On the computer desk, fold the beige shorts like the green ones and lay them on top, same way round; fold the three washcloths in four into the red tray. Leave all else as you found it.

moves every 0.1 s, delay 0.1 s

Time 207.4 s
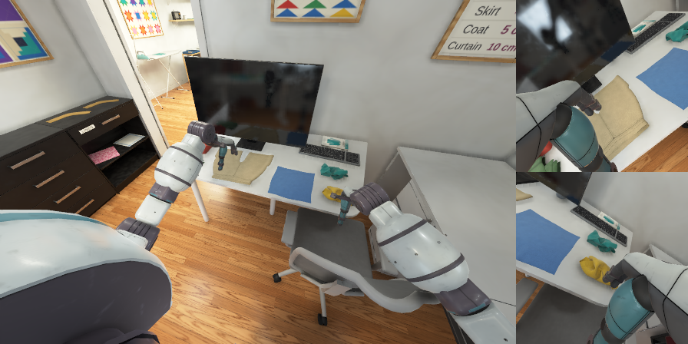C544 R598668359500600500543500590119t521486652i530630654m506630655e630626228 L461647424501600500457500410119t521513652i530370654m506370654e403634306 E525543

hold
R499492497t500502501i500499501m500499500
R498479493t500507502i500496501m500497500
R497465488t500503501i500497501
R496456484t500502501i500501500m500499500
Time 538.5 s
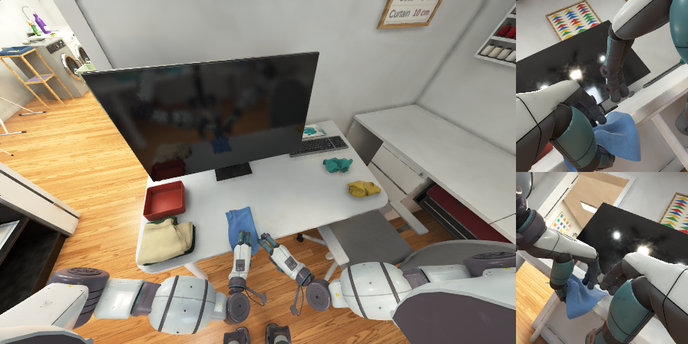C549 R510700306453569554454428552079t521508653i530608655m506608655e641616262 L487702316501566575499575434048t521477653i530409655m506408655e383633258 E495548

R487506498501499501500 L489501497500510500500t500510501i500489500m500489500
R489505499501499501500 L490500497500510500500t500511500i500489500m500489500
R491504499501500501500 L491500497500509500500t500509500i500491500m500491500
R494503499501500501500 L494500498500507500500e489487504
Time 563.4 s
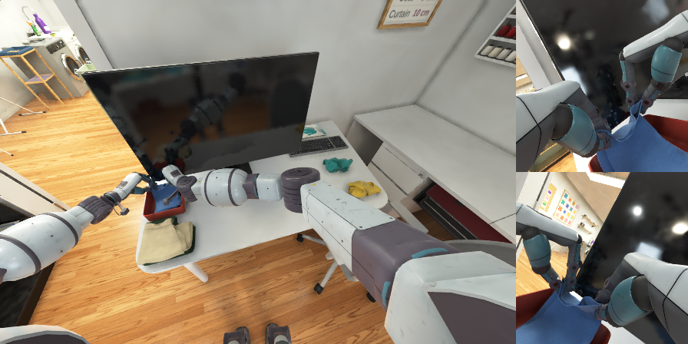C549 R390672382456583534450446568000t521549654i531564655m507557652e535607322 L366674377521583552491555417000t522454654i532437655m509441654e341594226 E495548

R503480493496500499500e507480512 L501479493496500499500
R503478491496500499500e507478514 L503478490496500499500
R502475490495500498500 L502475490496500499500
R502476488495500498500 L504476488495500498500
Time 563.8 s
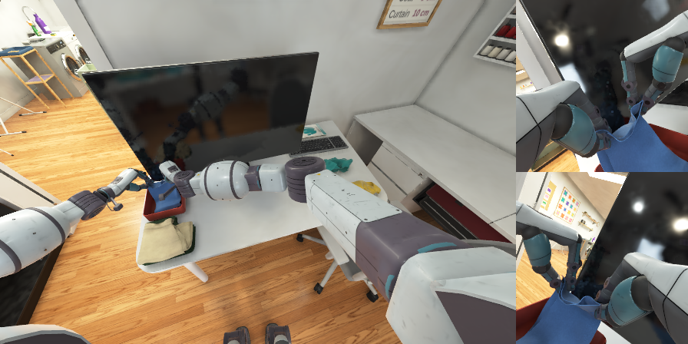C549 R391663379457586529449451571000t521549654i531564655m507557652e537599327 L367665373522585548492550414000t522454654i532437655m509441654e337584224 E495548

R503475489495500498500 L503475489495500498500
R504476488495500498500 L503476488495500499500
R503476488495500499500e506478511 L504477488495501499500
R503479488495500499500 L503479488496501499500
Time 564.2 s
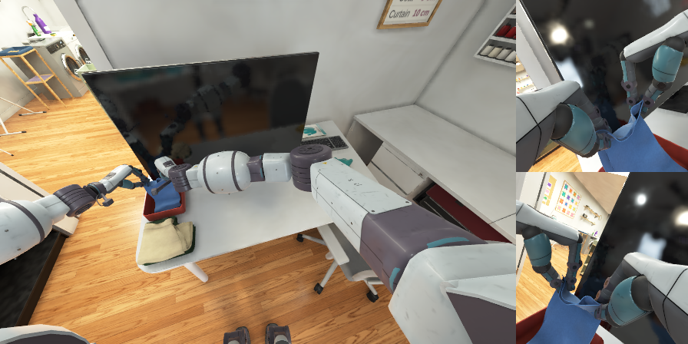C549 R392653373459588524449456574000t521550654i531564655m507557652e540591331 L369656368523588542493545411000t522454654i532437655m509441654e332570223 E495548

R503483491496500499500 L502482489496500499500
R502485491497500499500 L503486489496500498500
R502488493497500499500 L503487492
R502490494 L502490493498500499500
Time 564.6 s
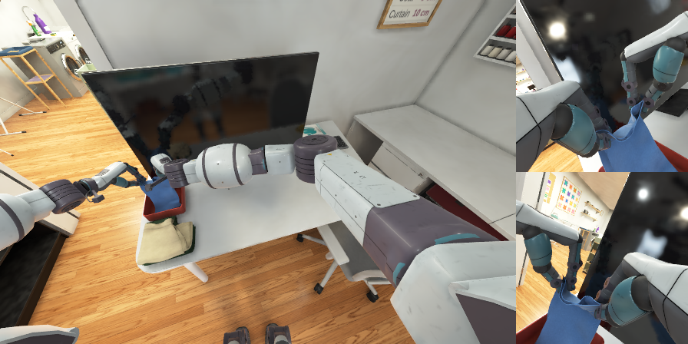C549 R393647369460590519448460576000t521550654i531564655m507557652e542586334 L369649364525589538494541409000t522454654i532437655m509441654e331560222 E495548

R502492495498500499500 L502493493
R501492494498500499500 L502491495498500500500
R501491494498500499500 L503493494497501500500
R501493494498500499500e501490503 L502493494
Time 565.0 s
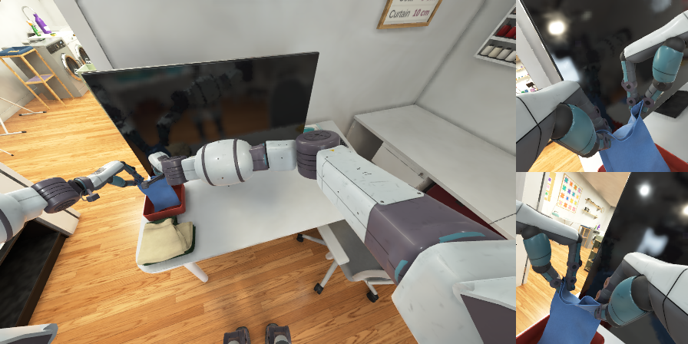C549 R394644367461591517448463577000t521550654i531564655m507557652e543584335 L370646362525590536494538408000t522454654i532437655m509441654e330555221 E495548

R501493494498500499500 L503494493498500499500
R501492494 L502493493498500499500
R502494493498500500500 L503495493497500499500e498488500
R502494494498500500500 L502493494e499488499
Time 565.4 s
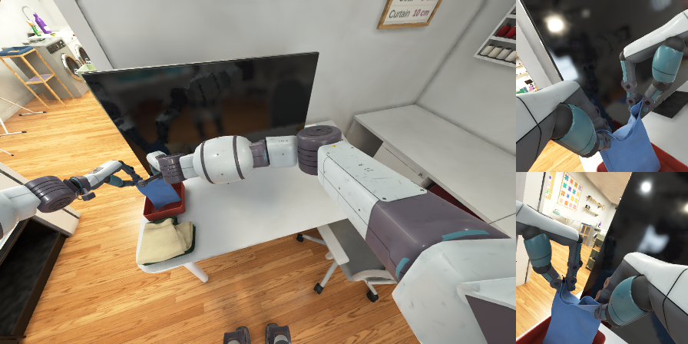C549 R395641365462591515448465578000t521550654i531564655m507557652e544581336 L371643359526590534494536407000t522454654i532437655m509441654e330551220 E495548

R502493495498500499500 L503493494497500499500e499489498
R502492493498500499500 L503492491497500499500e498491494
R503489490497500499500 L504488488497500499500e499492488
R504488486496500499500 L505488485496500499500e499497484
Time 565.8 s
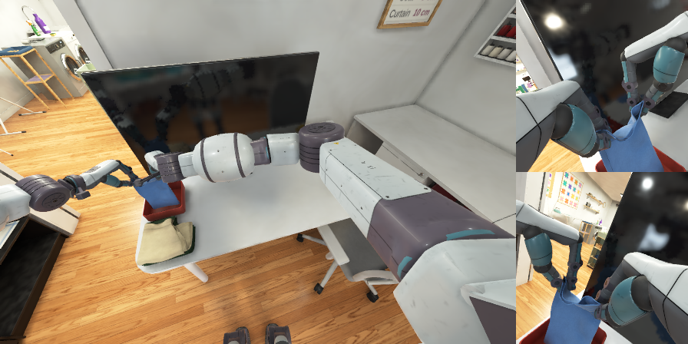C549 R396638362462592512447468579000t521550654i531564655m507557652e545578336 L372640356527591531495533406000t522454654i532437655m509441654e329547217 E495548

R505491483496500499500 L506492483496501499500
R505496482496500499500 L506496482495501499500
R504499484496500499500 L505499484496500499500
R503503486496500499500e501498501 L505502487497500499500
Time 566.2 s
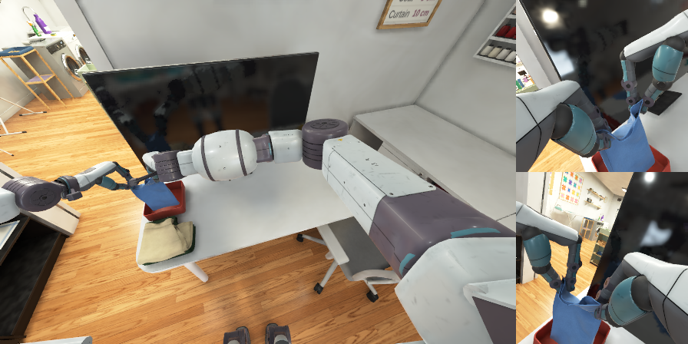C549 R397635355463593507447473580000t521550654i531564655m507557652e546577337 L374638349528593526495528404000t522454654i532437655m509441654e329548210 E495548

R503504490 L503504490497500499500
R501502495499500499500
hold
hold
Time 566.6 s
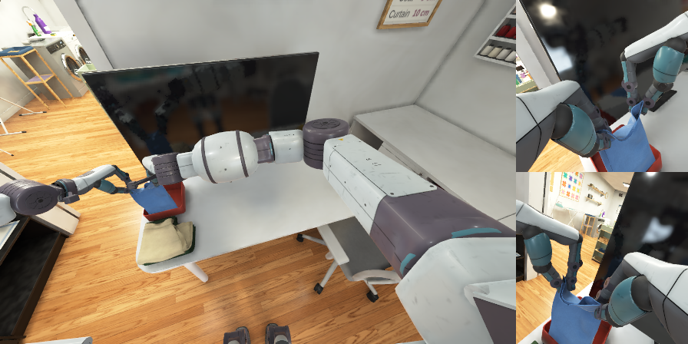C549 R398636352464593505447475581000t521550654i531564655m507557652e546577337 L375638346529593523495526404000t522454654i532437655m509441654e329548208 E495548

L500501500
hold
hold
R500499501
